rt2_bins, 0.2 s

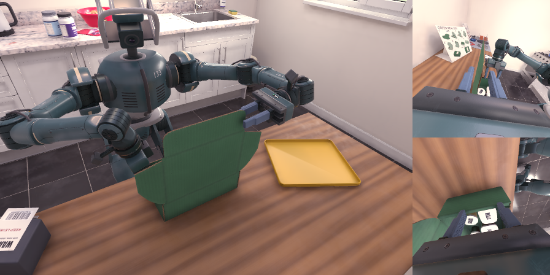R 503 -135 940, 1 27 -96, -100 0 0, 70. L 611 98 1130, -1 -99 -14, -100 1 1, 33. Base. Camera 1009 -261 1473, -67 42 -61, 51 86 3

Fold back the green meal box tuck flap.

0 128 128 128 128 128 128 92 128 127 129 128 128 128 188 128 128 128
